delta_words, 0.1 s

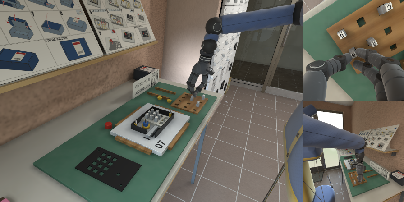R 279 469 1051, -13 99 -2, -88 -13 -46, 4, tips 0 -14 177, 15 14 179, -15 10 178. Base. Camera 522, 3 46 89, 100 -6 0

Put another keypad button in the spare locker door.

R right 0 tipaway 0 close 4t500504498i500495498m500499500 B500500500
